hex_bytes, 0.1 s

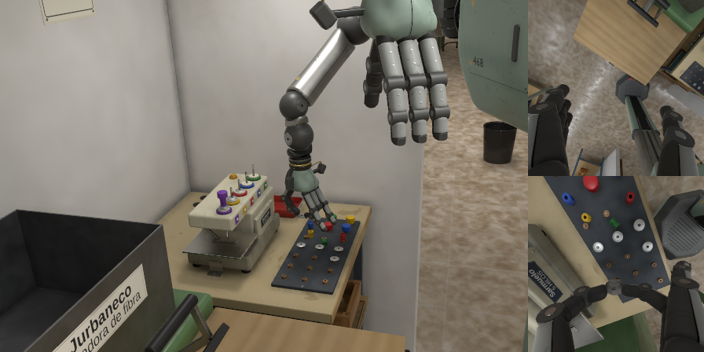R 61 674 1355, 0 100 0, 74 0 -67, 18, tips 0 -21 129, 23 88 141, 0 15 130, -23 88 141. L 140 179 624, 0 100 0, -16 0 99, 126, tips 0 76 145, 23 -74 147, 0 -74 147, -23 -74 147. Base. Camera 803, -3 37 93, 100 7 0

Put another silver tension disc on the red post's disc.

7D87786EE8027FC797F9D800800800800800800800800800800800800800800800800800800000800800800800800800800800800800800800800800800
